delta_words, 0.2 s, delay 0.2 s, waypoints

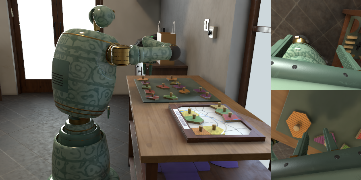R 90 372 1709, 0 100 -1, 79 -1 -62, 36. L -258 752 1841, 0 100 -1, 100 0 -9, 110. Base. Camera 1243, 0 28 96, 100 -2 0

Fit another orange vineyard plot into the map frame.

R left 28 down 8 away 43 tipaway 1 ccw 4 L right 0 tipaway 0 B500500501
